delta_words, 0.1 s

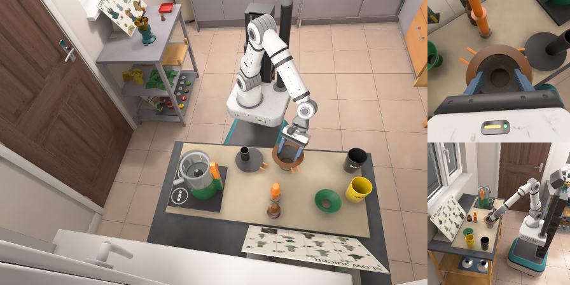R 168 1052 583, -34 83 -44, -79 0 61, 69. Camera 1153, -13 83 54, 99 16 0

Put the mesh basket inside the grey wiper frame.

R up 7 tipaway 0 open 3
